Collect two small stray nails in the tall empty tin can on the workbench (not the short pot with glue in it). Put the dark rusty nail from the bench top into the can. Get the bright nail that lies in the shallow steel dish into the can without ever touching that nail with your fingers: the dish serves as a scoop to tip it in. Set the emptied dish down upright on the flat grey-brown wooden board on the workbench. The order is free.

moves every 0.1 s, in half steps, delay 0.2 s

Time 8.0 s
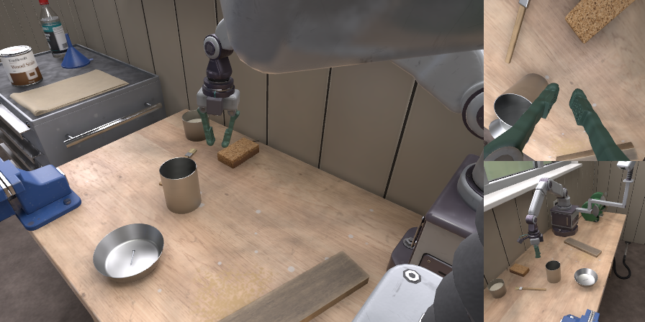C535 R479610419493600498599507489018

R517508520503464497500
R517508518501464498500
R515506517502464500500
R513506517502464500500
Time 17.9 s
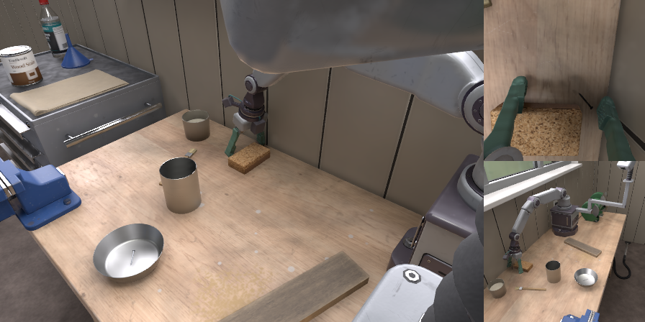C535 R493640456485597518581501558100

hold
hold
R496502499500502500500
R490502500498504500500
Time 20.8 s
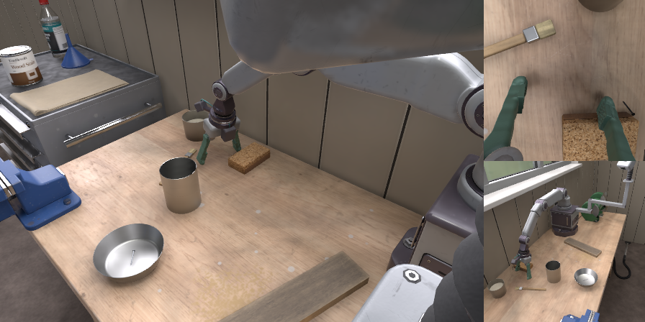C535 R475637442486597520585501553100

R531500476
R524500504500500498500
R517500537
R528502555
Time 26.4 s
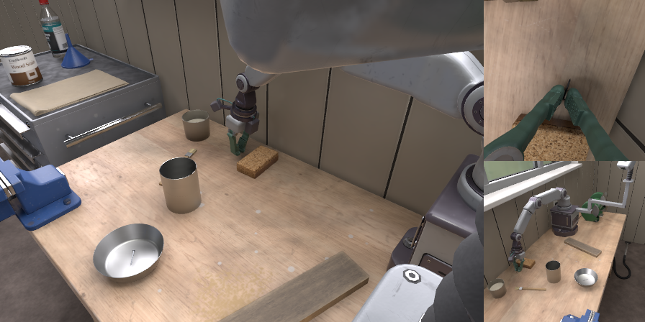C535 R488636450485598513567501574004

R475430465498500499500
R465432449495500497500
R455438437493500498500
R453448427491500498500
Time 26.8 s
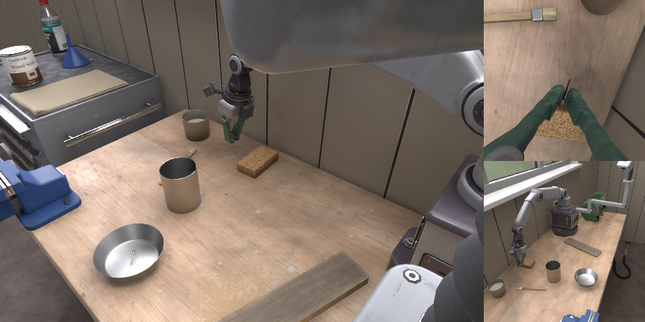C535 R482621443486598511567501574004

R451454421491500496500
R449462418491500496500
R448466416491500498500
R450472414491498498500
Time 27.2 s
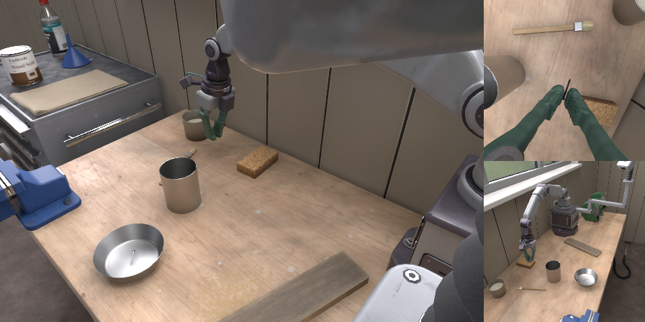C535 R471611426488599505567504574004

R451478413493498498500
R456490422496500499500
R463502435496500499500
R477514456
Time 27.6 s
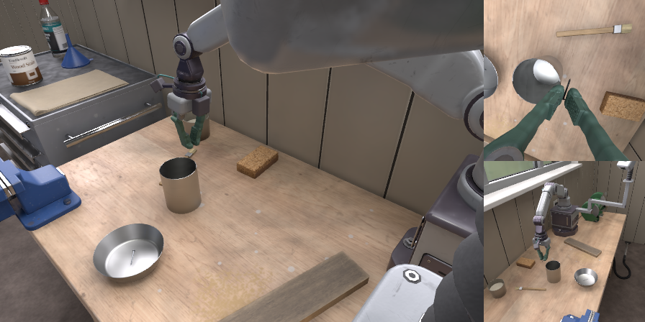C535 R460606408489599501567506574004

R486516479
R494512493
hold
R500500500
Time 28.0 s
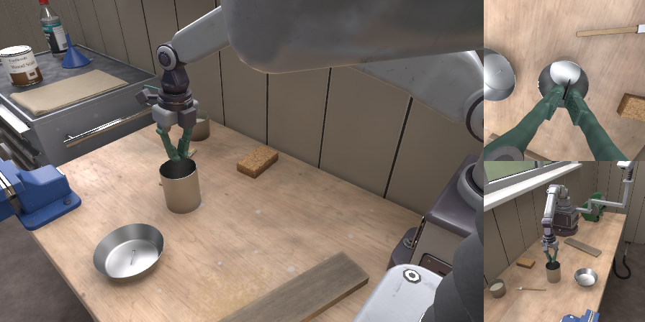C535 R457609401490600500567507574004

hold
R500502500
R500510500
R498522500
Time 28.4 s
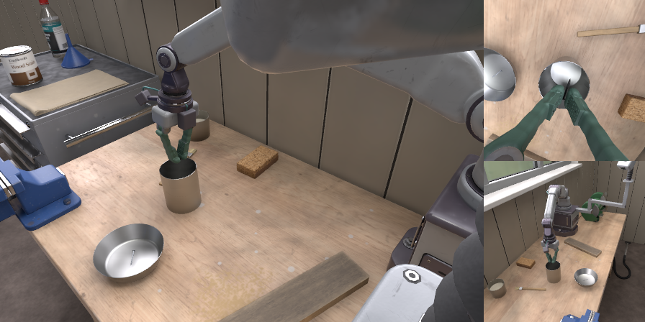C535 R457609401490599500567507574004

R496540499
R494556500
R494556500
R496548499
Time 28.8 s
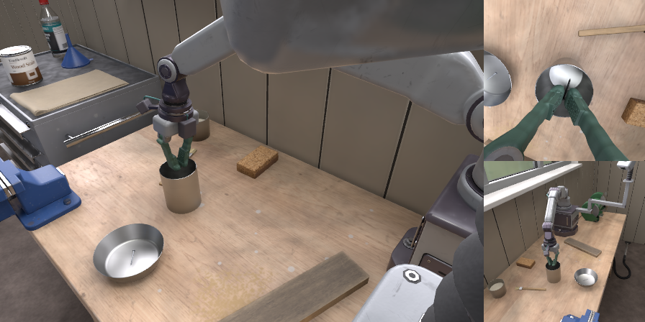C535 R456615401490599499566507574004

R496536499
R496522501
hold
R500502500
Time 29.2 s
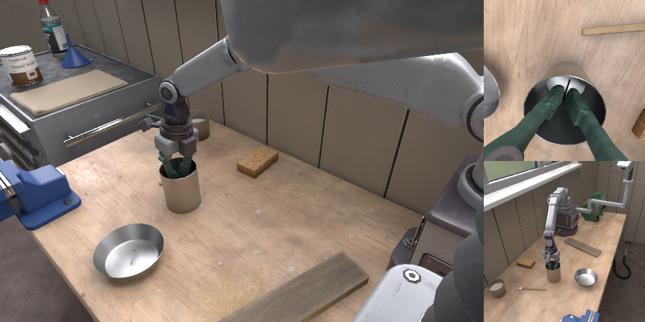C535 R455625401490600499567507574004

hold
hold
R500500500500500500512
hold
hold
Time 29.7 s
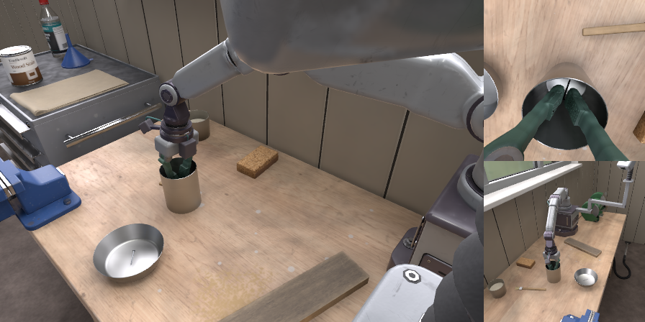C535 R455626401490599500567507574008

hold
hold
hold
R502482500
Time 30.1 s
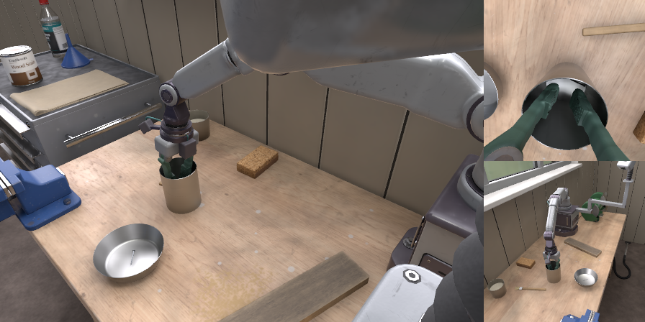C535 R455626401490599500567507574018

R506462500
R516436504
R527418508
R549424516
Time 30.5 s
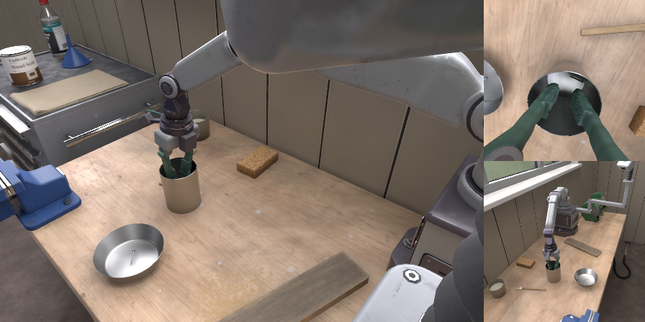C535 R457618401490599500566507574018

R573448527
R587480534501500498500
R594506538
R597520540503502495500
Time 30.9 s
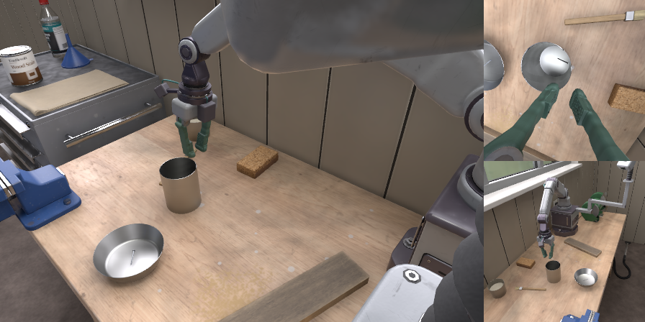C535 R471606407490599500567507574018

R597526540
R595532540503500495500
R593534541503500495500
R588540540503502497500
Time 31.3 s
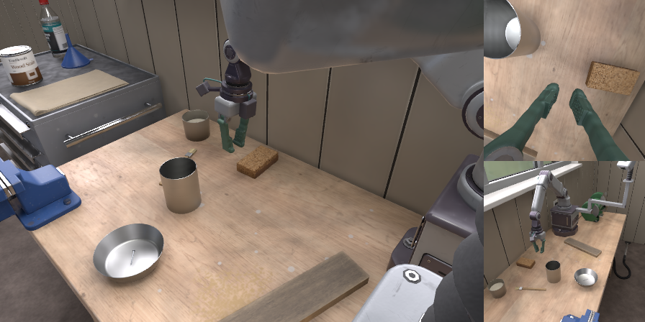C535 R492611415492600502567504574018

R584548539503502497500
R568564532503500495500
R548578527
R521580519501500498500
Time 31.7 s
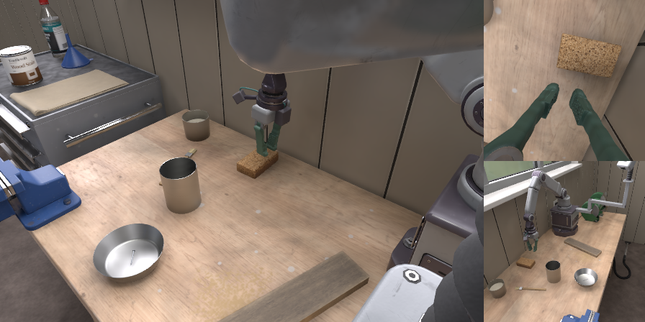C535 R509620423493600504568502573018

R498568515
R478540520
R466514529
R461502534
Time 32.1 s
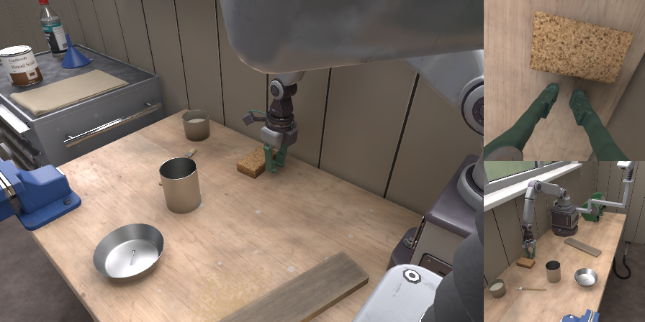C535 R511637428495600504568500574018

R461500534
R459500535
R461500534
R468500529
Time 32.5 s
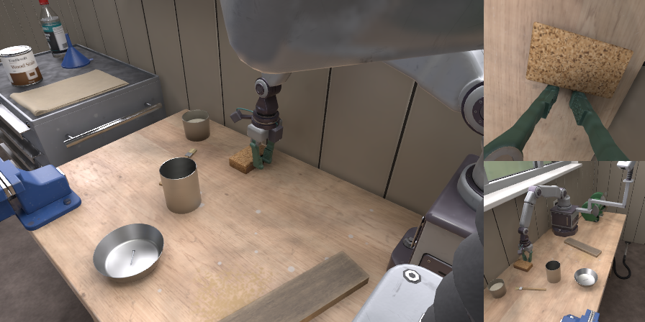C535 R504637435495600504568500573018

R476500520
R486500512
hold
hold
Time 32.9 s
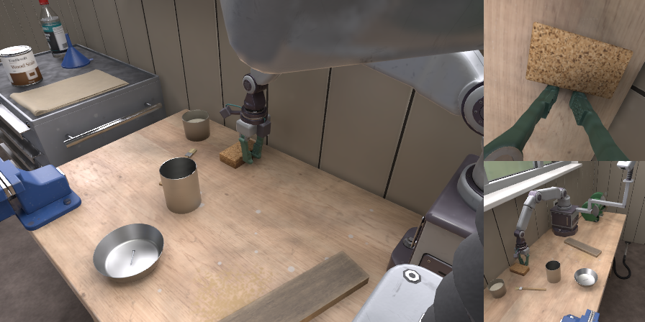C535 R497637440495600504568500574018

hold
R501488487
R501476471
R498474441497502503500
R490480412495502505500
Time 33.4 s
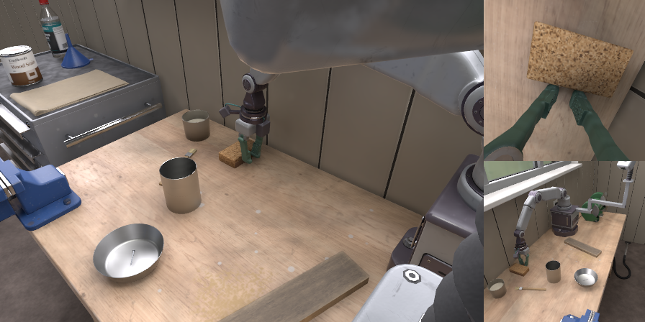C535 R497636439495600505568500574018

R478484396492504508500
R469486394488506509500
R460486397483506513500
R452484401479506516500
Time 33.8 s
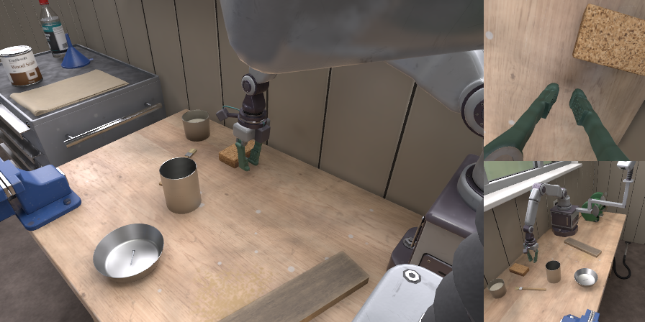C535 R495631422491600502569505572018

R443482405478508518500
R434482409478508518500
R427482413477506516500
R421480417479506516500
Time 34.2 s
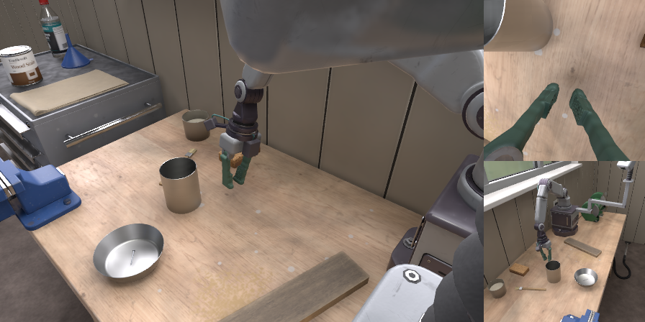C535 R485628400480597489572522566018

R417482424483506513500
R417486430486504510500
R419496440491502506500
R428504452495502505500
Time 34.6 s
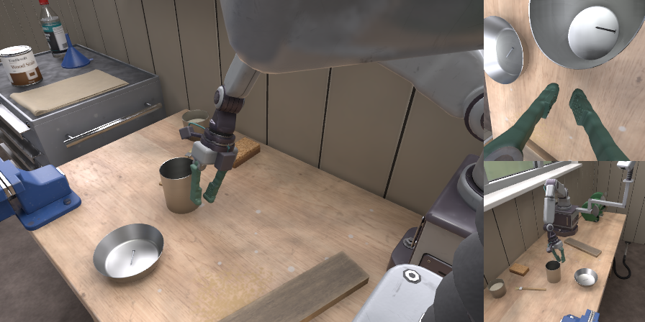C535 R466624380468592476571540558018

R451514469
R471518484499500502500
R486512495
hold
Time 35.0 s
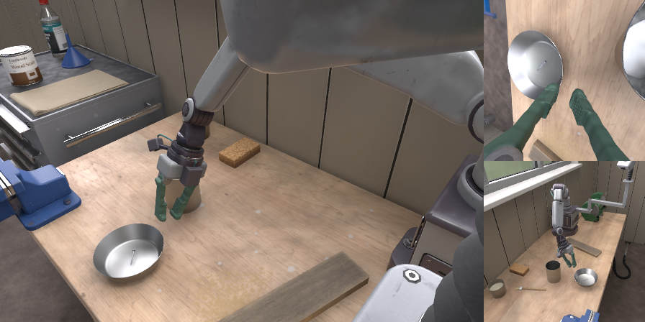C535 R453625372466590474571543556018

hold
hold
R495510497
R492522492
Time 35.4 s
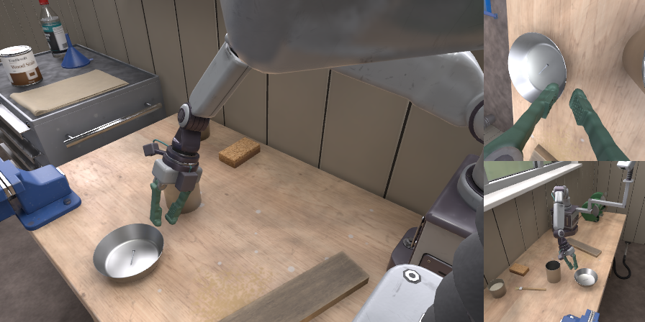C535 R451626371465590473571544556018

R486534487
R484542485
R487536489
R490522494
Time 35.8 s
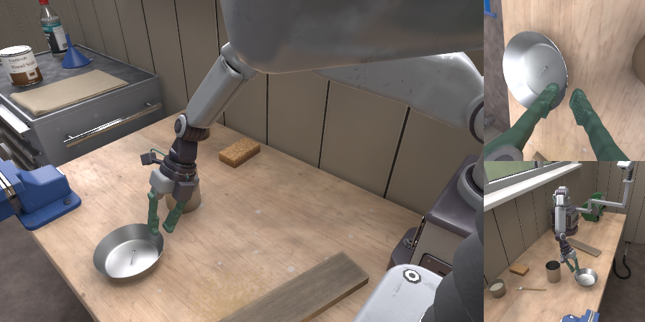C535 R449633368465590473571544556018

R495510497
hold
hold
hold
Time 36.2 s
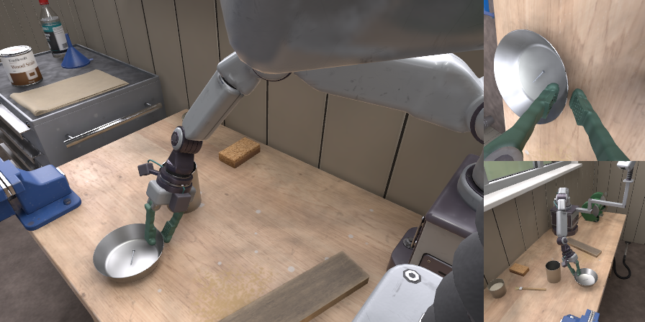C535 R447636368465590473571544556018

R500498500498500500482
hold
R500500500500500500500
hold
hold
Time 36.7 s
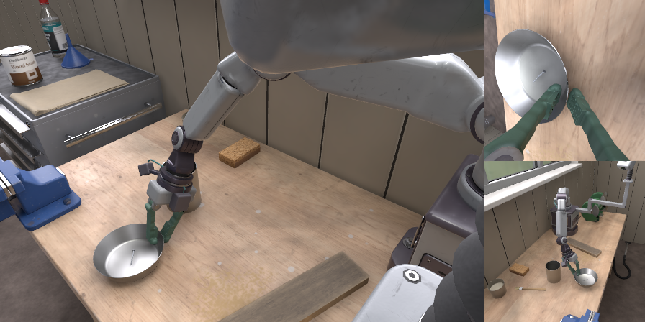C535 R448636368465590473571544555003

hold
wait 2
R500484500
R500464502
R500438506504498499500
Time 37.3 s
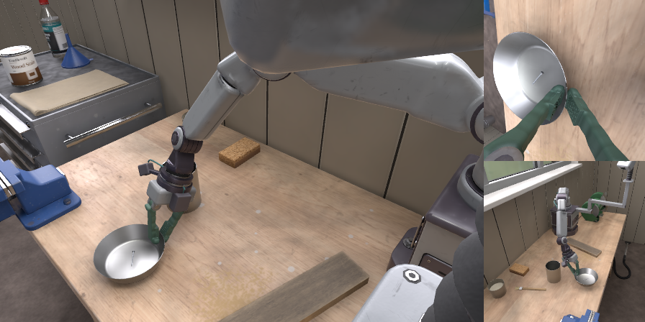C535 R448635367465590473571544555003

R503418514505498497500
R508408525509496496500
R514408538513494495500
R517416551518492491500
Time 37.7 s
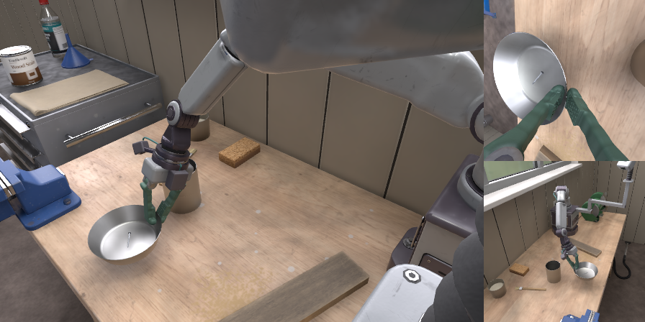C535 R448621370467591476571541558003

R520424563524492488500
R521432569528490489500
R522440571530488488500
R522450573530488488500
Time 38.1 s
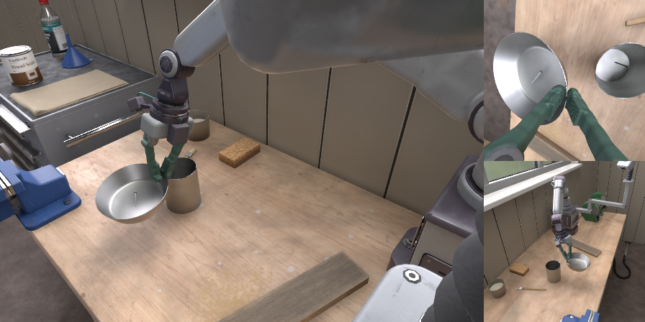C535 R453601384476597491568524569003

R523458575530490488500
R526464578532490490500
R527468584532488490500
R531476591527490491500
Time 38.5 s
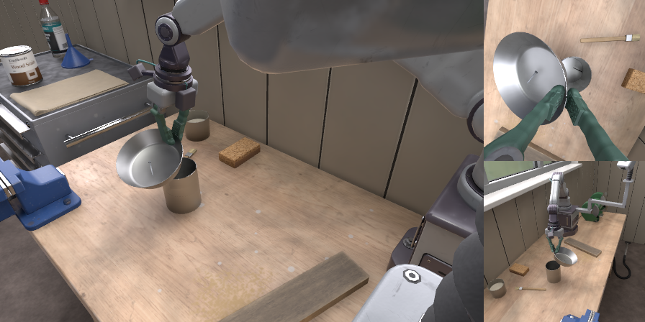C535 R458592398484598509564503577003

R533484593521492493500
R532494585517494496500
R526504570512496497500
R520510549
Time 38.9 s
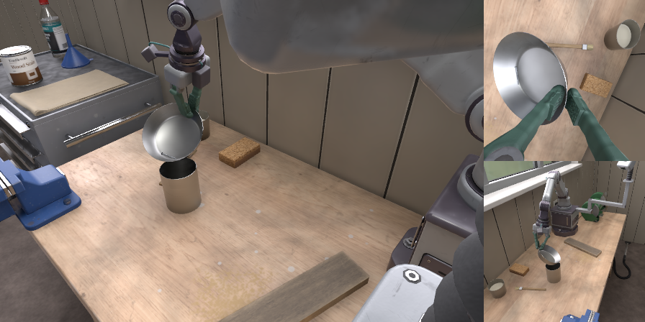C535 R466588420489595528557483580003

R511508528502500500500
R505506513502500500500
hold
hold
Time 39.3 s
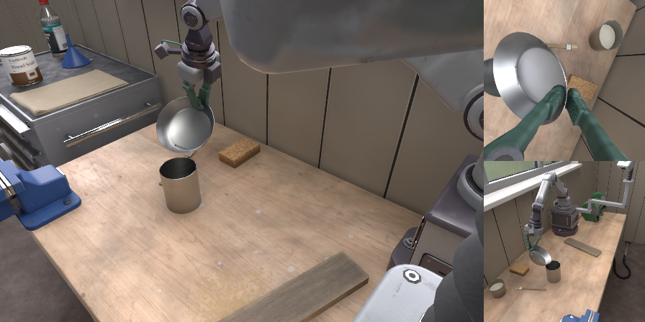C535 R468589427489595530556481580003

hold
R497496495506500499500
R494492493513500495500
R493488487521502493500
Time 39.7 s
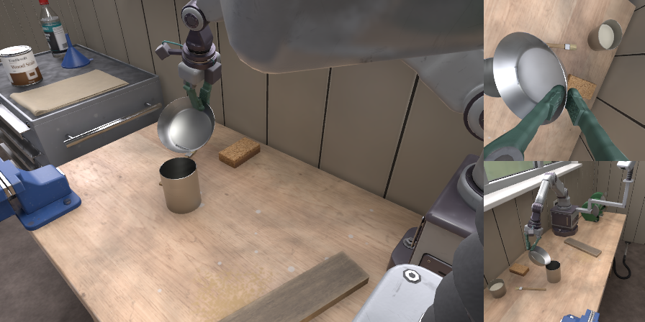C535 R468589427490594532556479580003

R491486482529502491500
R490484476534500489500
R491484473535500491500
R493486471535502491500
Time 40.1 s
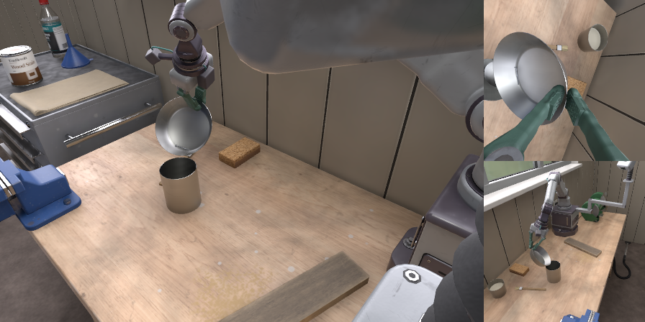C535 R467587424496588548555462574003

R492488469535502491500
R492488467535500491500
R491488465535500493500
R491490465537500493500
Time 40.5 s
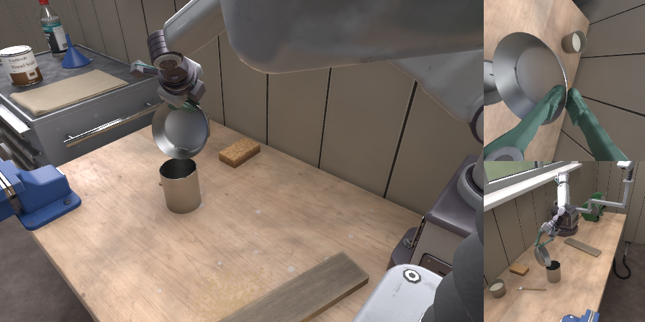C535 R465584418502572570552440561003

R491490465537500491500
R491492463535500491500
R490496461535500491500
R492498461535500491500
